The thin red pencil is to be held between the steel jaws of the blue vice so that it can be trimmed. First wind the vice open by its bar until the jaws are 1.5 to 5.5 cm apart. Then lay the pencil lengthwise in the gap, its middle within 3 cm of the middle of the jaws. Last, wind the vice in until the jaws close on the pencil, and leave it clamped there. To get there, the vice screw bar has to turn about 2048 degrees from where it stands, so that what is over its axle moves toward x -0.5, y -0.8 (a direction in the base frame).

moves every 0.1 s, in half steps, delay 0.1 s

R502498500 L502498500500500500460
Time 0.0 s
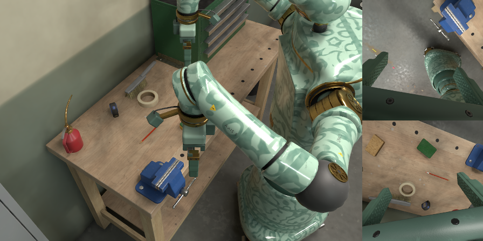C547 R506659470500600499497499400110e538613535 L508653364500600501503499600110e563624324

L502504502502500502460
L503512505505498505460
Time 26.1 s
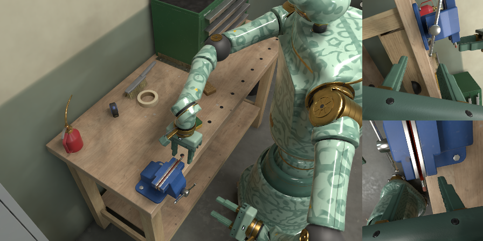C547 R500720408493599490417500555050e532659480 L526745377417500556528413541050e580678319

R509430516e487468524
R511426518
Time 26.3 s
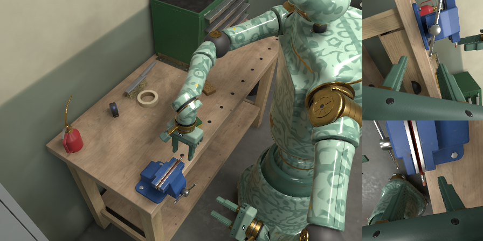C547 R501715409493599490417500555050e530656482 L526745377417500556528413541050e580678319

R513432519
R510448514
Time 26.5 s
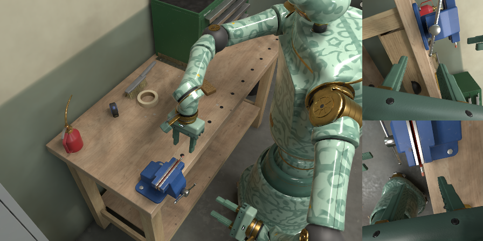C547 R502706411493599490417500555050e529652485 L526745377417500556528413541050e580678319

R506468509
R503484505
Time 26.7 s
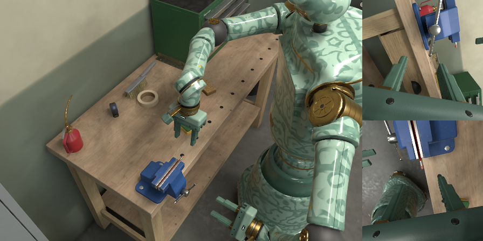C547 R503701413493599490417500555050e528648487 L526745377417500556528413541050e580678319

hold
hold
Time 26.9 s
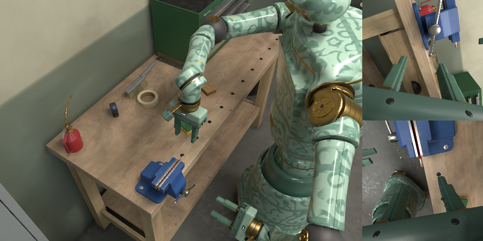C547 R503698413493599490417500555050e528647488 L526745377417500556528413541050e580678319

hold
R502500500
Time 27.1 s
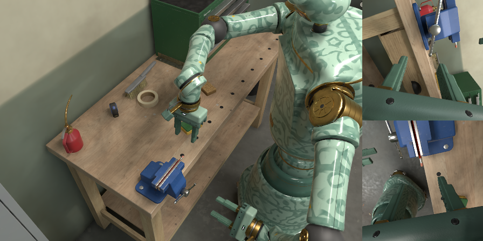C547 R503698413493599490417500555050e528647488 L526745377417500556528413541050e580678319

hold
hold
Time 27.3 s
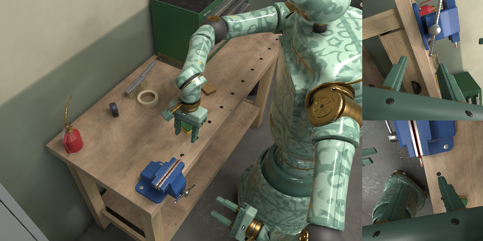C547 R503698413493599490417500555050e528647488 L526745377417500556528413541050e580678319

hold
hold
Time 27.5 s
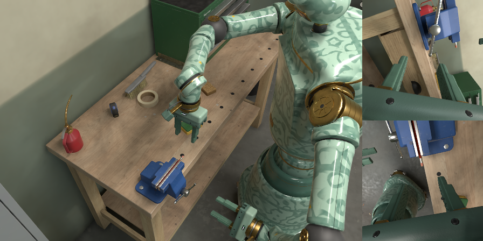C547 R503698413493599490417500555050e528647488 L526745377417500556528413541050e580678319

hold
hold
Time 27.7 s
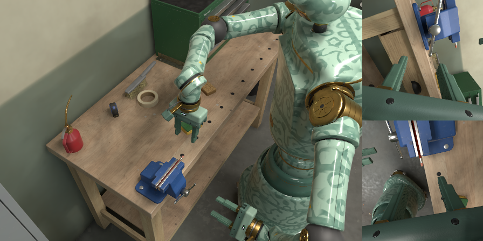C547 R503698413493599490417500555050e528647488 L526745377417500556528413541050e580678319

done
